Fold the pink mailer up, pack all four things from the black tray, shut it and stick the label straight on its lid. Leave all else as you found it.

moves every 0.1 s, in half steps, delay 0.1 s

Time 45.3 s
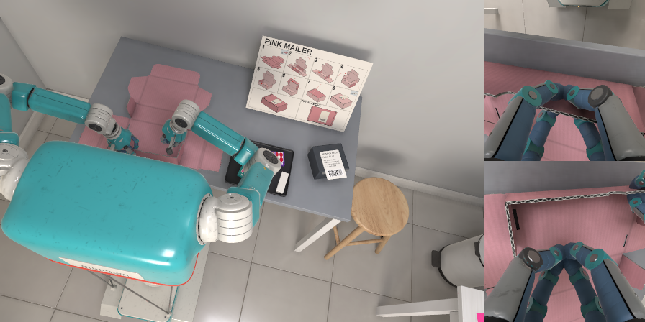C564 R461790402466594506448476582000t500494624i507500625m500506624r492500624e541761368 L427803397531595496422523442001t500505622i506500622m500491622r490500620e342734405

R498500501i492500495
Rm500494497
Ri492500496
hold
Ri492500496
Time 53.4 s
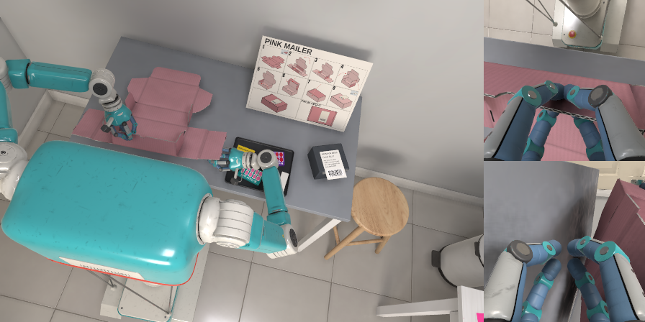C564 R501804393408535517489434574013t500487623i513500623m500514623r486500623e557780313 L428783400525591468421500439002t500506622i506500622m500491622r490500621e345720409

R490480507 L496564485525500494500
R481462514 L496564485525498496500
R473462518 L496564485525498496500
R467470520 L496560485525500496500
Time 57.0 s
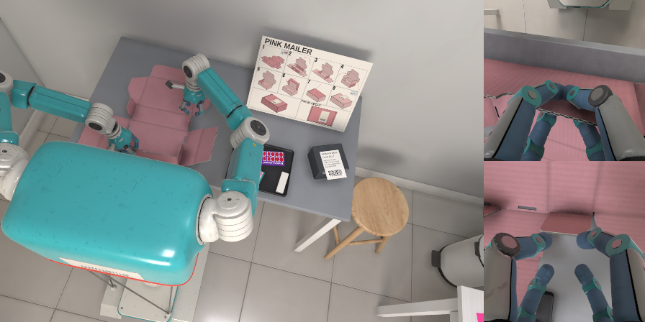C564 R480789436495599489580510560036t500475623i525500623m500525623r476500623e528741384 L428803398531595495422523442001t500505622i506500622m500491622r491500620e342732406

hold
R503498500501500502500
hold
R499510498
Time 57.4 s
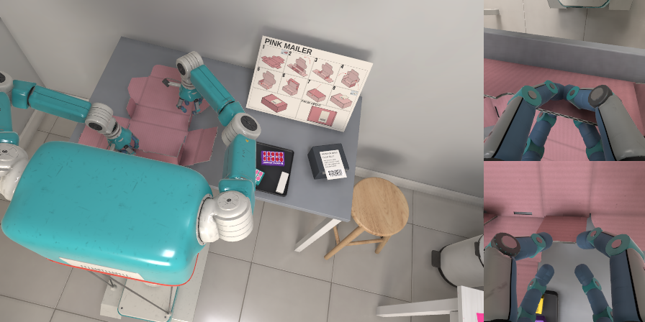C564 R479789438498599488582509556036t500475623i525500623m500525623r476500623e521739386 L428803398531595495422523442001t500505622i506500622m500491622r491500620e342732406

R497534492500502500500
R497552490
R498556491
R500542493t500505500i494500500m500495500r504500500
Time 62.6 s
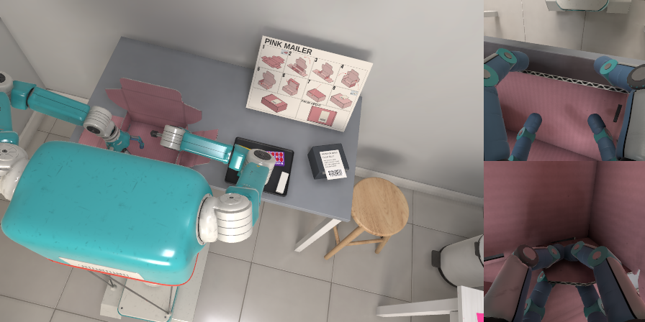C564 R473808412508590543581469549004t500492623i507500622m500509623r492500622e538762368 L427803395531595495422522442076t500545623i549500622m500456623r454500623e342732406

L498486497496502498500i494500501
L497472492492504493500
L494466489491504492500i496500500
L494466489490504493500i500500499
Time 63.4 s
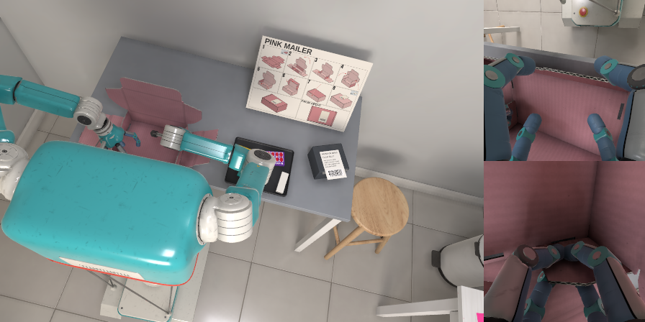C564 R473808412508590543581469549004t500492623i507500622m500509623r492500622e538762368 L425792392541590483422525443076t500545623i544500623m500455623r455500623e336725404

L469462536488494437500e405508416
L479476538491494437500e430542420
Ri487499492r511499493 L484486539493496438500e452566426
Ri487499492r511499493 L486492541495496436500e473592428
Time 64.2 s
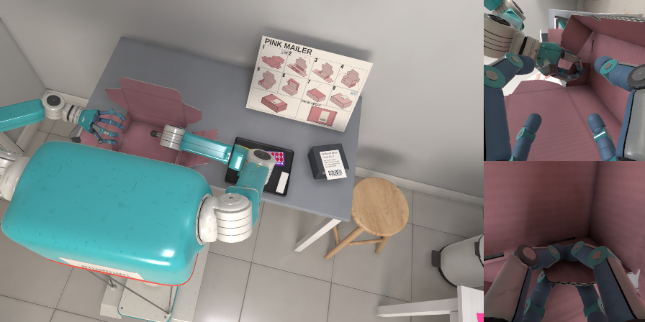C564 R473808412508590543581469549003t500492623i507500622m500509623r492500622e538762368 L418783406594527479466568435076t500545623i545500623m500455623r455500623e315746374

Ri487499492r511499493 L502500499
Ri487499492r511499493
Ri487499492r511499493
R502508499i487498493r511498494
Ri487498493r511498494
Ri487498493r511498494
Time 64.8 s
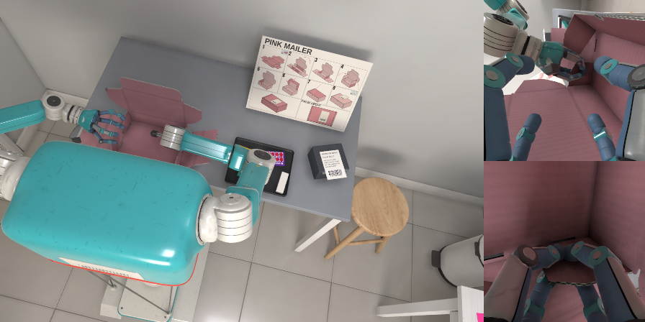C564 R473808412508590543581469549003t500492623i507500622m500509623r492500622e538762368 L418783406594526479466568435076t500545623i545500623m500455623r455500623e315748374

Ri487498493r511498494 L500498497
Ri487498493r511498494
Ri487498493r511498494
Ri487498493r511498494
Ri487498493r511498494
Ri487498493r511498494 L501504504
Ri487498493r511498494 L501526514
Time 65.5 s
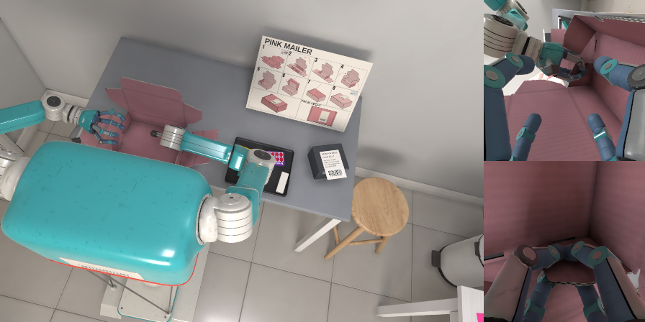C564 R473808413508590543581469549003t500492623i507500622m500509623r492500622e538762368 L418783406594526479466568435076t500545623i545500623m500455623r455500623e315748373

Ri487498493r511498494 L502540523
Ri487498493r511498494 L506528528
Ri487498493r511498494 L508512531
Ri487498492r511498493 L508512531
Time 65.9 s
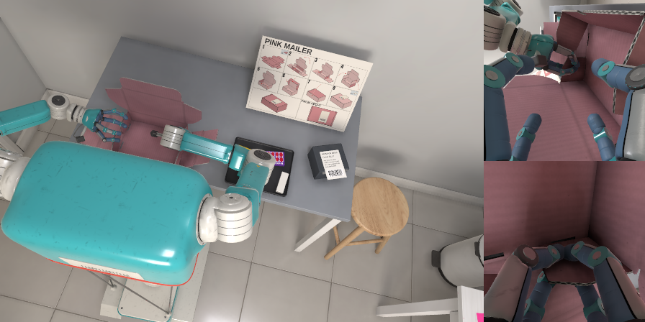C564 R473808413508590543581469549003t500492623i507500622m500509623r492500622e538762368 L419789411594526478466568435073t500542623i545500623m500455623r455500623e319752375

Rt500506497i491499495m500492496r507499496 L509512528t500504501e519506518
Rt500501499i498500499m500498499r502500499 L511512524t500505501
Rt500499500i501500500m500501500r499500500 L513510520t500505501
R502506499t500497500i502500500m500502500r498500500 L513508510r494500500
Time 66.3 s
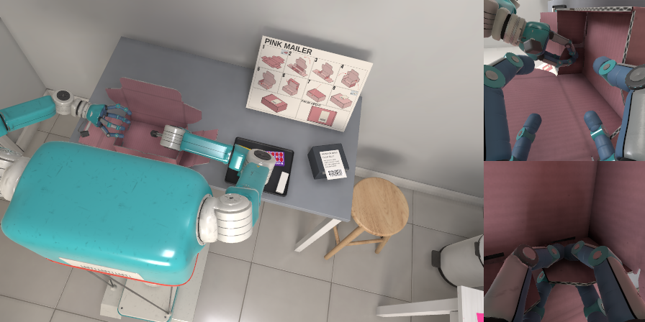C564 R473808412508590543581469549005t500492623i507500623m500510623r491500622e538762368 L421791417594526478466568435076t500544624i545500623m500455623r462500623e323753379

Rt500496500i503500500m500503500r496500500 L512508503r491500500
Rt500494500i506500500m500505500r494500500 L507506500r488500500
Rt500490500i512500500m500510500r488500501 L503506500t500502499r487500500
R498498501t500492500i510500500m500508500r491500501 Lt500501499r485500500
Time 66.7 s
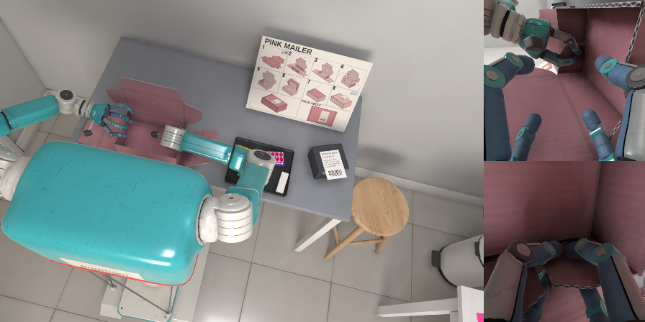C564 R473809412508590542581469549014t500486623i512500623m500514623r487500622e538762368 L423791418594526479466569436077t500546624i545500623m500455623r463500623e325754381

R498482494t500495500i506500500m500505500r495500501 Lr484500499
R494440475500504500500i502500501 Lr483500499
R493406460497500502500t500505501i496500501m500495500r504500501e504480515 Lr482500499
R506402465494484509500t500504500r504500500e531468512 Lr482500498
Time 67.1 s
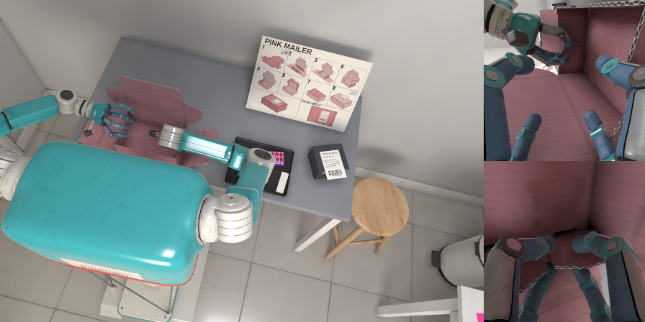C564 R472797407508591542582470549025t500481623i519500623m500519623r481500623e538760370 L423791418594526479466569436078t500546623i545500623m500455623r460500623e325754381

R527414480494466515500t500505500i495500500m500494500r505500500 Lt500499500r481500498
R545428494492450523500t500503499i495500498m500495498r505500498 Lr481500498
R554438499490438527500t500501500i498500500m500498500r501500500 L497510502497498500500r480500498
R560444500492434529500t500502499i496500498m500496498r503500498
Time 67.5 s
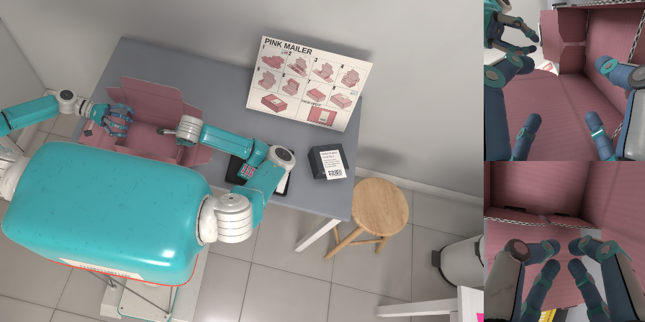C564 R479783404484592536567483572015t500486623i514500623m500514623r485500623e551754367 L423790417594526479466569436077t500545623i545500623m500455623r459500623e325754381

R560456497499436528500t500500501i500500501m500500501r499500501 Lr480500498
R562484486515438526500t500502499i497500499m500497499r502500499 Lr480500497
R564510475529440526500t500500501i501500501m500502501r500500501 Lr479500497
R561520472532442523500
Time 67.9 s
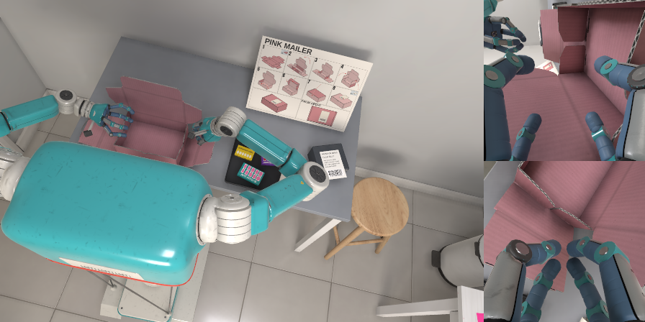C564 R493777400448581525523485596012t500487623i512500623m500512623r486500622e577745344 L423790417594526479467569436076t500545623i545500623m500455623r458500623e324754380

R559520476531446522500 Lt500500501r479500497
R553524481532450523500 Lr479500497
R547530480535454524500e501538422
R534542482540462530500e477574422
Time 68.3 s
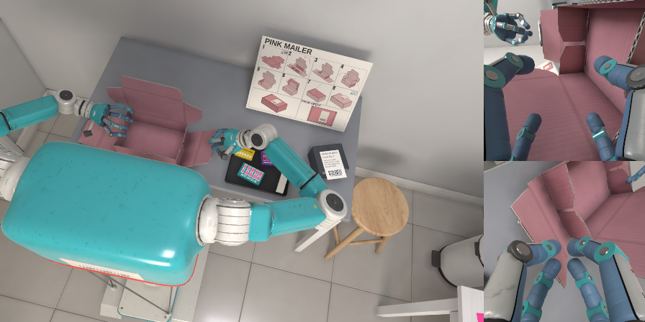C564 R503781396428567520495466594014t500486624i513500623m500514623r486500623e584744329 L423790417594526479467569436076t500545624i545500623m500455623r457500623e324754380

R519558486544470539500e455594429
R502576493542478536500 Lr479500497
R483590500529486526500
R475574504515492514500 Lt500500499r479500497
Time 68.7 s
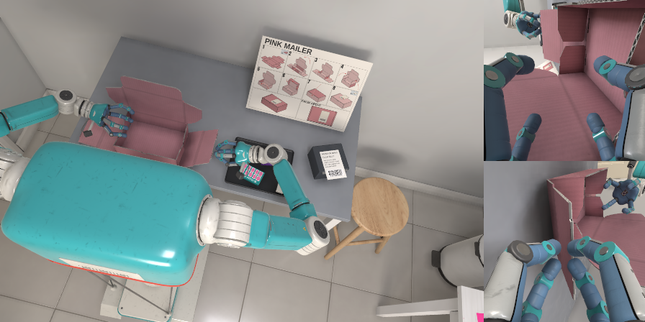C564 R506794393410539520491438578014t500486624i513500623m500514623r486500623e575762314 L423790417594526479467569436076t500545624i545500623m500455623r456500623e324754380

R484536502
R497508502503500500500 Lr478500497
hold
Lt500501500
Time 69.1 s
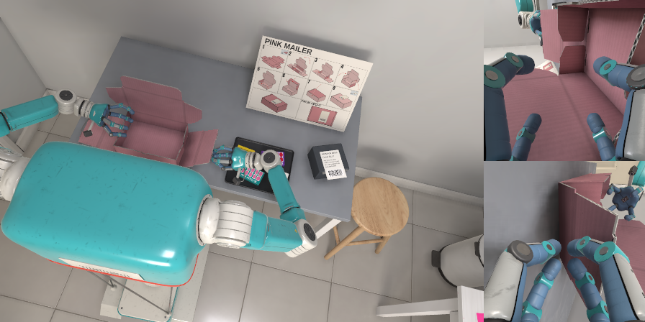C564 R503801393408534520492434574014t500486624i513500623m500514623r486500623e568770314 L423790417594526479467569436075t500544623i545500623m500455623r455500624e324754380

R489492506 L499512506
R473484510 L499508506r480500496
R464480515t500498499i502500500m500502500r499500500 L498508504t500501500
R468482517
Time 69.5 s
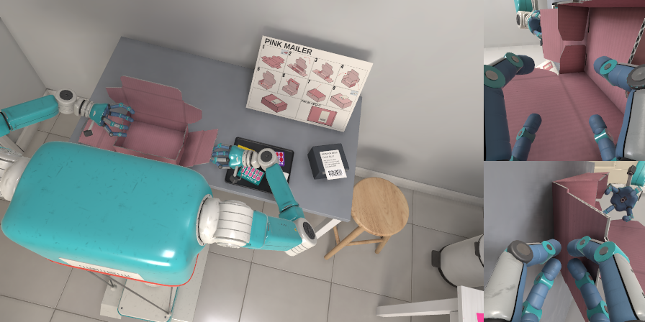C564 R500799395408534520492434574014t500486624i513500623m500514623r486500623e568770315 L423790418594527479467569436076t500544623i545500623m500455623r451500624e324754380

R473484518t500496500i505500500m500504500r496500500 Lr485500497
R477486520i504500500 Lr486500497
R479486518t500495500i506500500m500505500r494500500 Lr487500497
R482486519r496500500 Lr488500498
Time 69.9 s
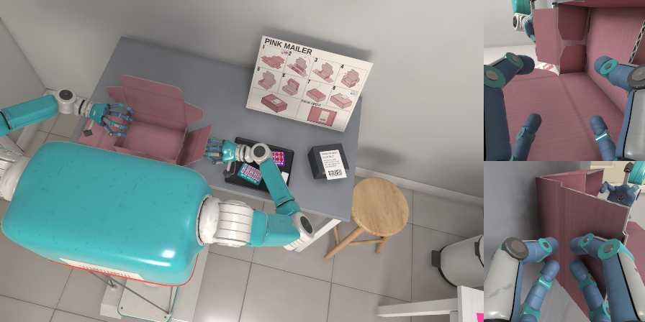C564 R493796399408534520492434574023t500482623i518500623m500518623r482500623e566771321 L423790418594527480467569436076t500545623i545500623m500455623r451500623e324753380

R482488519t500495500i507500500m500506500r494500500 Lr489500498
R480492517499500498500i506500500m500504500r496500500 Lt500501501r489500498
R480496513t500495500i508500500m500506500r494500500 Lr490500498
R478500511500500497500i507500500m500504500r496500500 Lr491500499
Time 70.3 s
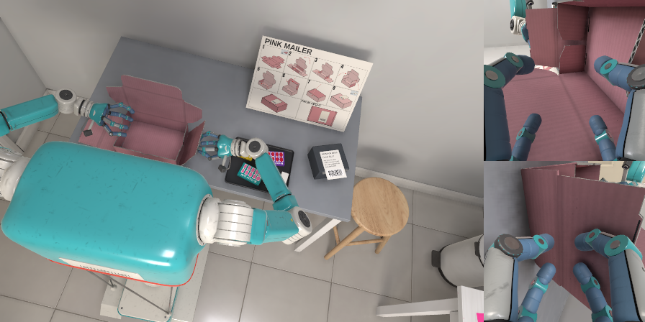C564 R490794402408535520491434575032t500477623i523500623m500522623r477500623e565771324 L423790418594527480467569436077t500545623i545500623m500455623r452500623e324753380

R478500511500500497500t500495500i509500500m500506500r495500500
R478500511m500504500r496500500 Lr491500499
R478502511498500497500t500495500i509500500m500505500r495500500 Lr491500499
R478502511m500504500r496500500
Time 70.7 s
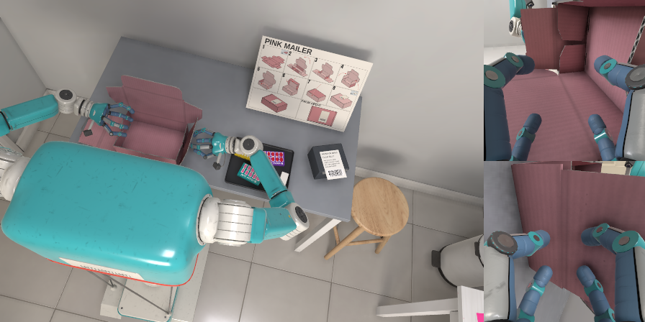C564 R485795404409536520490434575042t500472623i531500623m500528623r472500623e563772327 L423790418594527480467569436076t500545624i545500623m500455623r454500623e324754381

R477500510499500496500t500495500i508500500m500505500r494500500 Lt500500499r491500499
R474500509500500493500m500504500r496500500e498494521 Lr491500499
R472502509498500491500t500495500i507500500m500506500r494500500e499492526 Lr491500499
R472504506497500490500m500504500r496500500 Lr492500499
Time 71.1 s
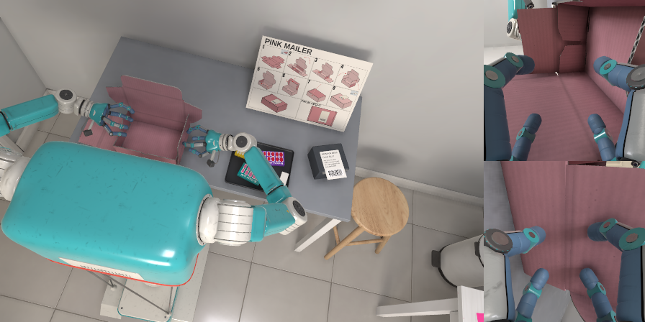C564 R480795406411540520487435575053t500467623i538500622m500533623r467500623e562772332 L423790418594527479467569436076t500544623i545500623m500455623r454500623e324754381

R472502506497500490500t500495500i506500500m500505500r495500500
R470500507498500487500
R472502506495500476500m500505501
R476500505490500463500i501500501m500505501
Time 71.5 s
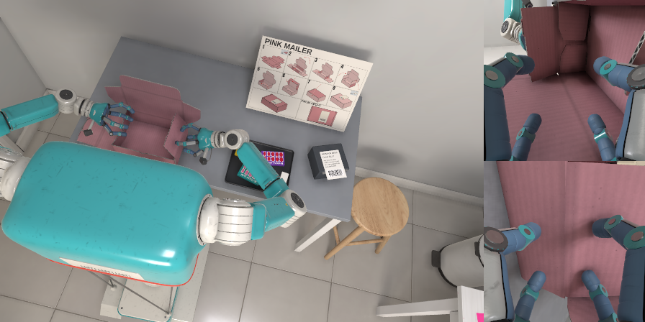C564 R474796407416551519480439577061t500462623i543500622m500536622r462500623e561769340 L423790418594527480467569436076t500544623i545500623m500455623r453500623e324754381

R482500503488498454500m500505501 Lt500502501r493500500
R484500505488498451500i496500501 Lr494500500
R482502503487500450500i495500500m500505501
R485504504487500450500m500505501 Lt500501500r496500500
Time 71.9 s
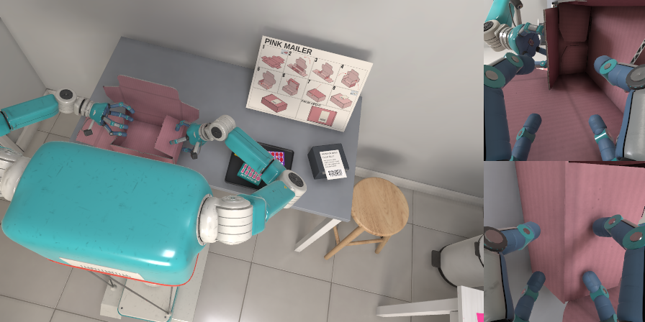C564 R472797408436575514463453581063t500461623i542500623m500537622r462500623e560763351 L423790418594527479467569436076t500545624i545500623m500455623r453500623e324754381

R490504503490500460500i496500500m500504501
R495502504m500502501 Lr496500500
Rm500499500
R502502499500500497500i497500500m500497500 Lr496500499
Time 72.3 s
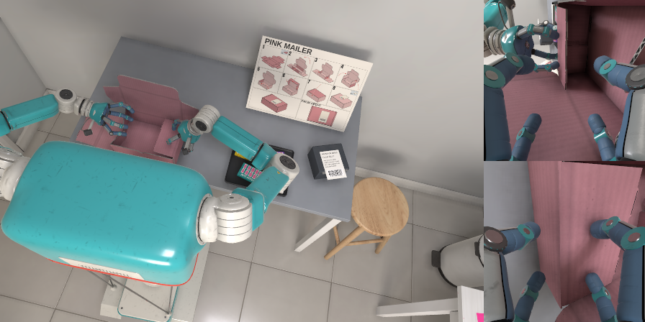C564 R470797408453588510455467583067t500461623i540500623m500542624r462500623e554757362 L423790418594527479467569436076t500545623i545500623m500455623r454500624e324754381

Ri496500500 Lr497500499
Lt500501499
R497502500497500490500m500498500
R491504502494502475500
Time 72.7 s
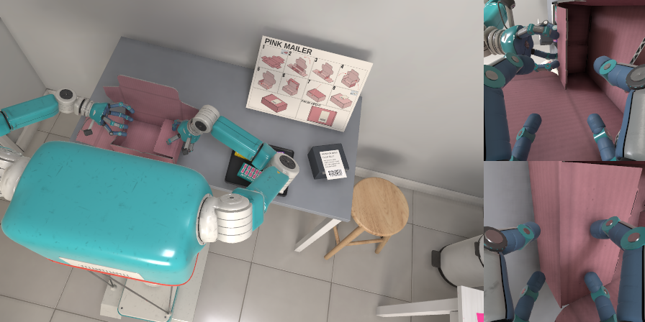C564 R470797408455589510454467583065t500461623i540500623m500540623r462500623e554757362 L423790418594527479467569436076t500544623i545500623m500455623r455500623e325754381

R485506504491502464500t500502500i497500500m500497499r503500500 Lt500502500r496500500
R484508502490502460500t500508499i491500499m500490498r510500498
R487508500490502457500t500516496i480500495m500479494r522500494
R493506500492500459500t500524491i468500487m500467487r533500486
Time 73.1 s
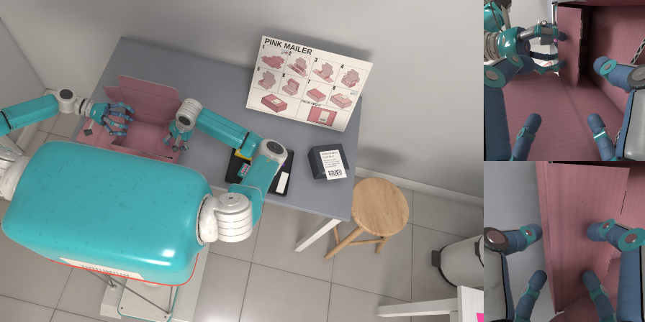C564 R468799408479598504449485585055t500466623i535500623m500535622r467500622e545753372 L423790418594526479467569436076t500544623i545500623m500455623r455500623e325754381

R498512501493500468500t500495501i503500501m500504502r494500502 Lt500503501
R494520499496500481500t500489503i513500504m500514504r489500503 Lr496500500
R494530499497500490500t500486504i521500507m500522507r484500504
R500536500t500494501i515500503m500516503
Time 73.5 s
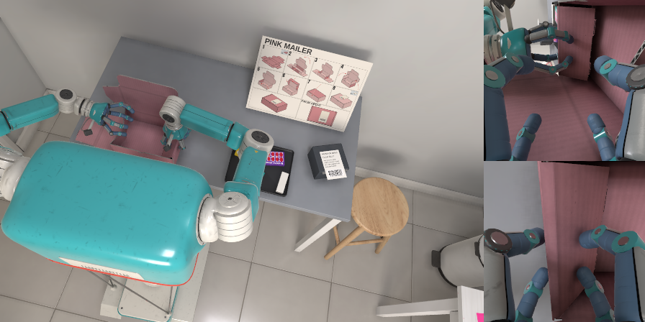C564 R467802408499600500447499585052t500466623i531500622m500531623r468500623e534749378 L423790418594526479467569436076t500545623i545500623m500455623r455500623e325754381

R502530499t500502500i507500501m500507501r500500501
R502520499i501500500m500502500r504500499
R502510499t500506500i500500499m500500499r506500499
Rt500503499i494500498m500493498r506500498
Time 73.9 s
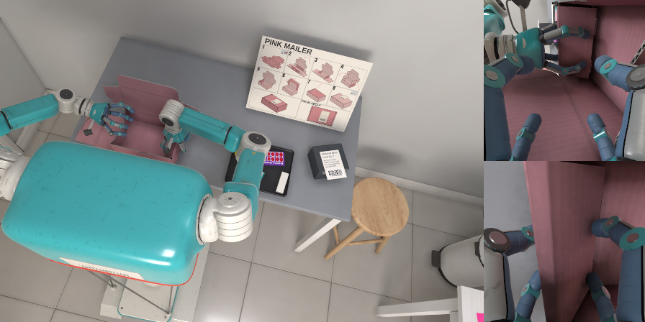C564 R467808408500600500447500585063t500465623i542500624m500542624r465500624e532752378 L423790418594526479467569436077t500545624i545500623m500455623r455500623e325754381

R504500499t500505499i490500498m500489498r508500498
Rt500505498i488500498m500487498r509500498 Lt500501499r497500499
R504498499t500505499
R504498499t500505499i492500499m500491498r506500499
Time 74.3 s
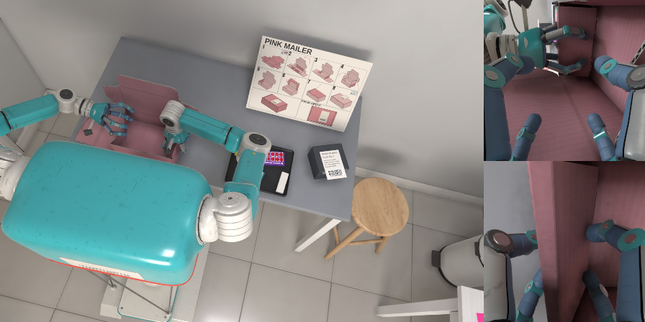C564 R468808408500600500447500585049t500471622i534500622m500534623r473500621e533752377 L423790418594526479467569436076t500545623i545500623m500455623r456500623e325754381

R504498499t500504499i493500499m500492498r505500499
R503498498t500505499i492500498m500491498r506500499 Lr495500500
R503498498t500505499i491500498m500490498r507500498
R506498498t500505499i490500498m500489498r508500498
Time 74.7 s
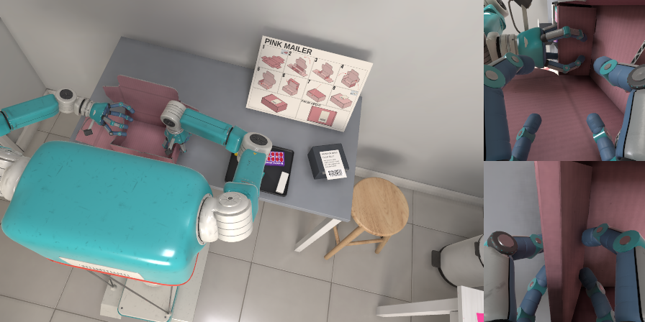C564 R468808408500600500447500585039t500477621i530500622m500530622r478500621e533752377 L423790418594526479467569436076t500544623i545500623m500455623r456500623e325754381

R506498498t500505499i489500497m500488497r508500497
R506498498t500505499i488500497m500487496r509500497 Lt500502501
R506498498t500505498i487500495m500486495r510500496 Lr494500500
R508498497t500506498i485500495m500485495r511500496 Lt500503501
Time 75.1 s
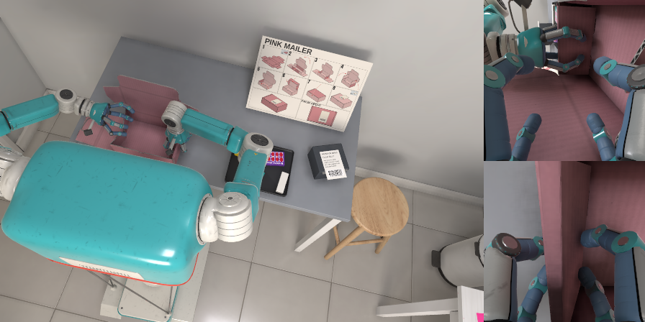C564 R469808408500600500447500585036t500479621i528500622m500528622r480500621e534752377 L423790418594526479467569436076t500544623i545500623m500455623r456500623e325754381

Rt500506497i484500494m500484494r512500495
R504498499499500498500t500507497i483500494m500483493r513500494 Lt500503500
R503502500t500508496i482500493m500482492r514500493
R503510500i481500492m500480492r515500492
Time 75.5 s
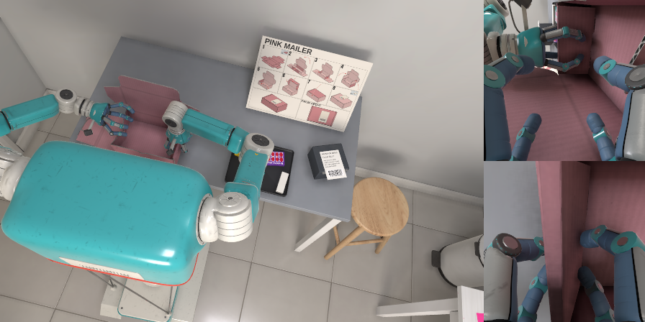C564 R469808408500600500447500585034t500480621i528500622m500527622r480500621e535752377 L423790418594526479467569436076t500544624i545500623m500455623r456500623e325754381

R504512499t500509495i480500491m500480491r516500491 Lr493500500
Rt500510495m500479491r517500491 Lt500503499
Rt500511494i478500490m500478490r518500490
Ri477500490m500477490r519500490
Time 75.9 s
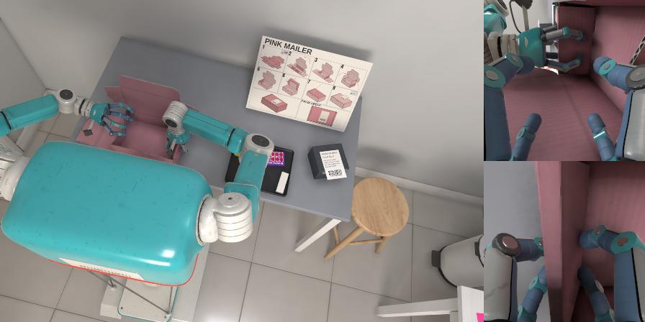C564 R469809408499600500447499585033t500480620i527500621m500527622r480500621e535752376 L423790418594526479467569436075t500544623i545500623m500455623r455500623e325754381

Rt500512494i476500489m500476489r520500489 Lt500504500
Rt500513493i476500488m500475488r521500488 Lr495500500
Rt500512494i481500490m500480490r520500488
Rt500507497i491500496m500491496r513500493 Lt500504500
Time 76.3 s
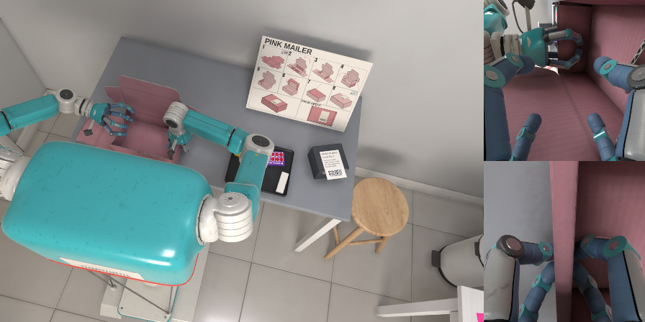C564 R470810408500600500447500585013t500487617i514500616m500513616r487500617e535753376 L423790418594526479467569436076t500545623i545500623m500455623r455500624e325754381

R496498498t500499500i500500501m500500501r503500499
R496494498t500496501i504500501m500504501r497500501 Lr495500499
R494492499t500495501i506500501m500506501r496500501
R496490501t500495501i506500501m500506501r495500501
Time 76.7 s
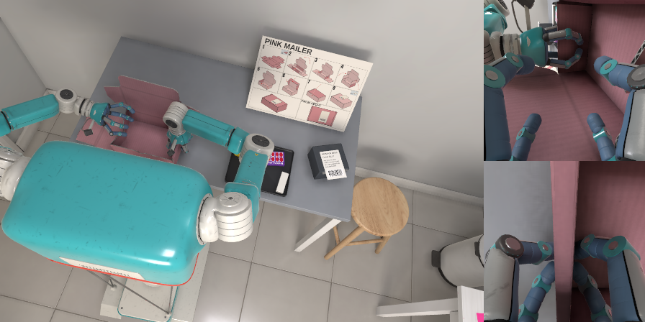C564 R470809407500600499447501585019t500484618i517500617m500516618r484500618e535752376 L423790418594526479467569435076t500545623i545500623m500455623r456500623e325754381

Rt500494501i507500501m500507501r493500501
R500488500t500490503i508500503m500509503r488500503
R497462500t500490504i509500504m500509504r487500504
R496436501t500491503i508500504m500508504
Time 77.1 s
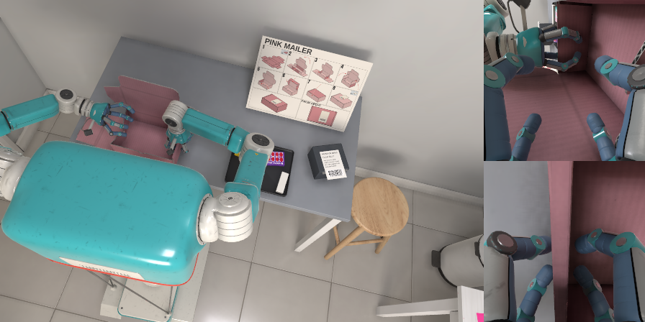C564 R470805408500600499447501585038t500474621i525500620m500525620r473500621e535751377 L423790418594526479467569436077t500546623i545500623m500455623r456500623e325754381

R494426502i506500503m500506503
R496434501t500503501i498500502m500498502r503500501 Lt500502501r493500499
R497464500t500503501i497500501m500496501 Lt500501501
R500494500t500504501i495500500m500495500
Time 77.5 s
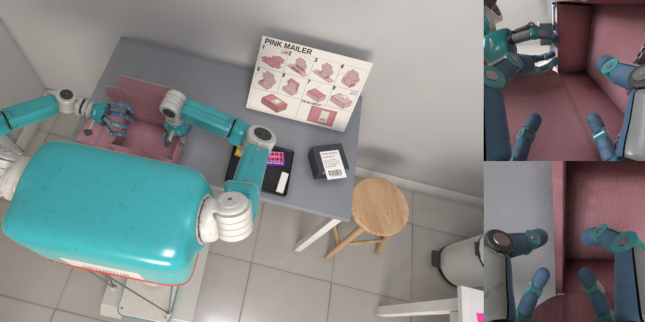C564 R469793408500600500447500585044t500471623i529500623m500529624r470500623e535746380 L423790418594526479467569436078t500546623i545500623m500455623r456500623e325754381

Rt500505500i495500500m500494500r505500500
Rt500505500i495500500m500494500r505500500 Lt500496499i493500499m500507499r504500499
Rt500506500i495500500m500494500r505500500 Lt500491498i486500498m500514498r513500498
Rt500505500i495500500m500494500r506500500 Lt500485497i479500496m500521496r519500496
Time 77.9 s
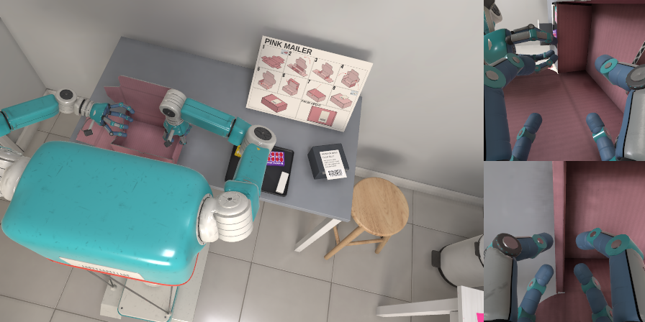C564 R469793408500600500447501585032t500477623i523500623m500523624r476500623e535746380 L423790418594526479467569436073t500545623i542500623m500458623r459500622e325754381

R499498498t500505500i495500500m500494500r506500500 Lt500491499i490500499m500510499r510500499
R499498498t500505500i495500500m500494500r506500500 Lt500499500i500500501m500500501r499500501
Rt500505500i494500500m500494500r506500500 Lt500505501i508500502m500492502r492500502
Rt500505500i494500500m500493500r506500500 Lt500506501i509500501m500491501r491500502
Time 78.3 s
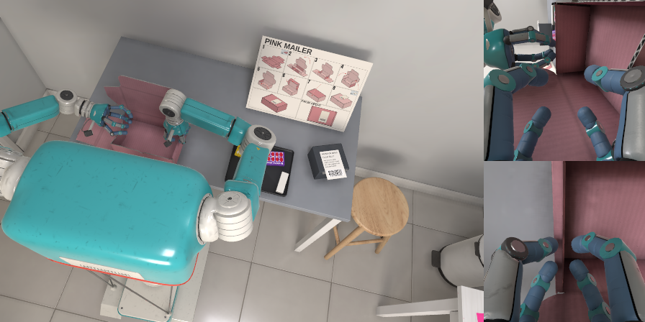C564 R469793408500600499447501585018t500484623i517500623m500515624r483500624e535746380 L423791418594526479467568435054t500536622i532500622m500468622r469500622e325754380

Rt500505500i494500500m500493500r506500500 Lt500506501i508500501m500492501r491500501
Rt500505500i494500500m500493499r506500500 Li506500501m500494501r492500501
Rt500505500i494500500m500493499r506500500 Lt500504500i505500500m500495500
Rt500505499i494500499m500493499r506500499 Lr494500500
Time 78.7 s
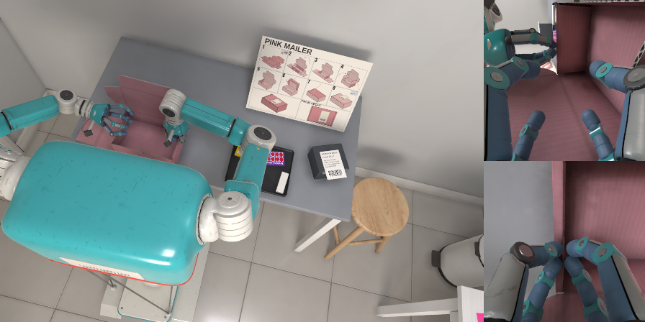C564 R469793408500600500447501585006t500489623i512500624m500509624r488500624e535746380 L423791418594526479467568435066t500540623i539500623m500461623r464500623e325754380

Rt500505499i494500499r507500499 Lt500503500i503500500m500497500r494500500
R500500500t500505500i493500499r507500499
R500510500t500505500
R499522498t500503499i493500497m500493497r507500497 Li501500500m500499500r495500500
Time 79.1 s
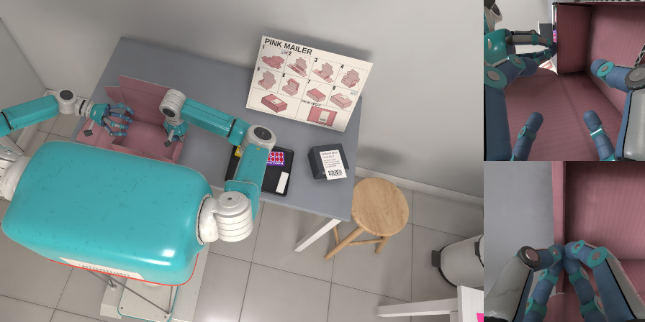C564 R469794408500600500447501585000t500493624i509500625m500506625r492500625e535746380 L423791418594526479467568435070t500541623i542500623m500458623r462500623e325754380

R500530497t500505497i490500495m500491496r509500496e501508494
R500536497t500517489i474500482m500474482r525500483 Lt500502500m500499500
R499536496t500526480i463500466m500463466r537500468
Rt500529475i459500458m500460457r540500460
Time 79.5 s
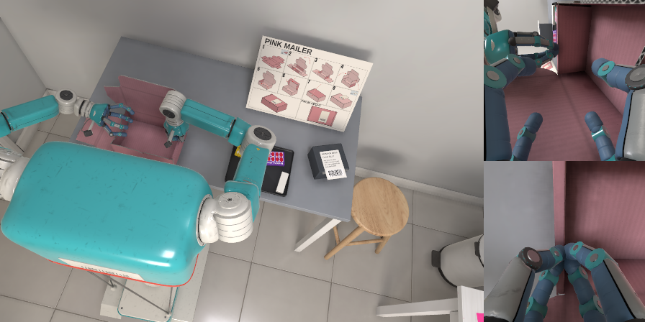C564 R469795408501600501447500585000t500495623i507500624m500505624r494500623e535745380 L423791418594526479467569435072t500542623i543500623m500457623r459500623e325754380

Rt500528476
Rm500461458r539500462
R498532494 Li501500500
hold
hold
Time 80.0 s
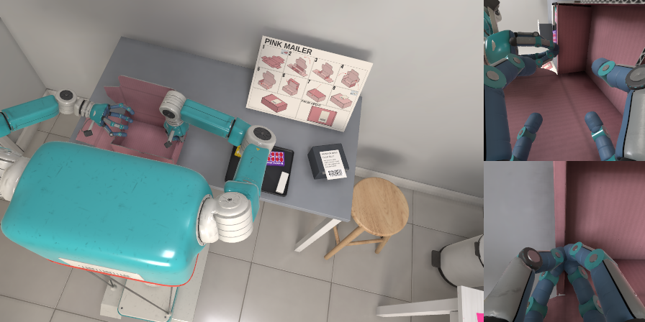C564 R469795408501600501447500585000t500496622i506500624m500504624r494500622e535746380 L423791418594526479467569435072t500542623i543500623m500457623r459500623e325754380

R516510491t500526478i461500461m500462460r538500464 L498486501
R524488482498500504500t500515488i473500476m500474476r526500479 L491472502t500491500i487500499m500513499r512500499
R488472461502500513500t500494498i499500494m500500494r501500496 L455476506501500502500t500483498i476500496m500524496r523500496
R437464439506500525500t500484500i517500499m500519499r483500500 L416492508502502503500t500476494i466500490m500533490r533500490
